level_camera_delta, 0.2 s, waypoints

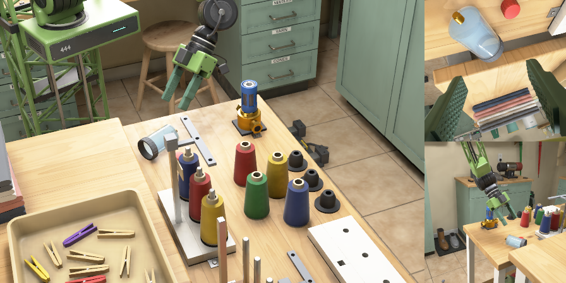R -124 802 1247, -47 74 -48, 57 -16 -80, 69. Base. Camera 930, -2 60 80, 100 4 0

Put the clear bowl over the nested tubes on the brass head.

R481514493501487514500 B500500500
